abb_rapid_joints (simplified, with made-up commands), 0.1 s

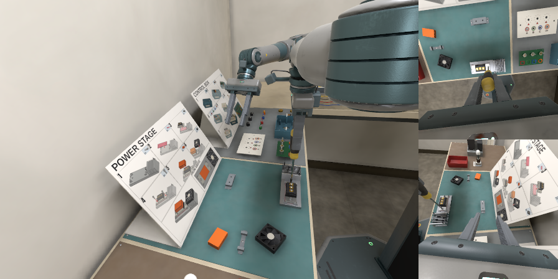R joints 54 62 -59 112 -94 56 -18, 613 -248 183, 32 56 -77, 87 -50 0, 48. L joints 93 7 -99 113 -91 81 89, 445 -67 185, 0 0 -100, -29 -96 0, 29. Torso joints 834. Camera 679 486 556, 5 -86 -51, -99 1 -10
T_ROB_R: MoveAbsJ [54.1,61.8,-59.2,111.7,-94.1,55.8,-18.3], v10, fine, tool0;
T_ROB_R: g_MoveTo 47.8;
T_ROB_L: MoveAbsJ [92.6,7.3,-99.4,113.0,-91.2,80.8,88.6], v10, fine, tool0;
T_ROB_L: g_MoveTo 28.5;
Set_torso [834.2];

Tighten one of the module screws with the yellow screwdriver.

T_ROB_R: MoveAbsJ [53.8,61.7,-59.2,111.6,-94.3,55.6,-18.4], v20, fine, tool0;
T_ROB_L: MoveAbsJ [91.9,7.7,-99.0,113.5,-92.1,81.1,128.3], v30, fine, tool0;
T_ROB_L: g_MoveTo 18.0;
Set_torso [836.2];
